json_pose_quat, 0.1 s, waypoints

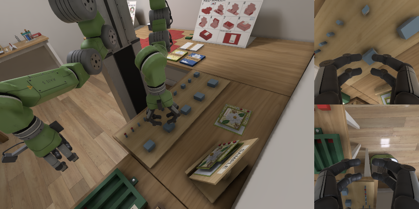R 300 -515 910, 0 3 -100, -100 -1 0, 22, tips 18 -19 131, 18 19 130, -18 19 131, -18 -19 130. L 413 -184 853, 6 -4 -100, 67 74 1, 19, tips 19 18 130, 18 -17 131, -18 -18 131, -18 17 131. Base. Camera 731 -429 1312, -60 43 -67, 70 69 -18
{"right": {"position": [0.300, -0.515, 0.910], "rotation": [0.012, -0.709, 0.705, 0.012], "gripper": 0.022, "thumb": [0.018, -0.019, 0.131], "index": [0.018, 0.019, 0.130], "middle": [-0.018, 0.019, 0.131], "ring": [-0.018, -0.019, 0.130]}, "left": {"position": [0.413, -0.184, 0.853], "rotation": [0.036, 0.360, 0.932, -0.009], "gripper": 0.019, "thumb": [0.019, 0.018, 0.130], "index": [0.018, -0.017, 0.131], "middle": [-0.018, -0.018, 0.131], "ring": [-0.018, 0.017, 0.131]}, "base": [0.000, 0.000, 0.000]}

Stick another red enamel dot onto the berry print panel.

{"right": {"rotation": [0.014, -0.710, 0.704, 0.010], "thumb": [0.018, -0.020, 0.131], "middle": [-0.018, 0.019, 0.130]}, "left": {"position": [0.364, -0.243, 0.853], "rotation": [0.034, 0.357, 0.933, -0.013], "thumb": [0.019, 0.017, 0.130]}, "base": [0.000, -0.001, 0.000]}
